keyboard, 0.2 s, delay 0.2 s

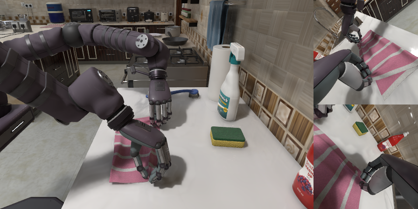R -21 380 349, 4 97 -25, 100 -4 3, 4, tips 15 32 140, 21 52 141, 4 49 140, -13 47 136, -28 51 121. L -10 381 590, 0 100 0, -5 0 100, 4, tips 15 -31 140, 21 -50 141, 4 -50 141, -13 -47 136, -28 -51 121. Camera 1306, 0 47 88, 100 1 0

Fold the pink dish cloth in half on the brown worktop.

R> a1 x4 thumb 0 3 0 index 0 -2 0 middle 0 -3 0 little 0 -2 0 L> s1 x4 thumb 1 -1 0 index 0 3 0 middle 0 3 0 little 0 2 0
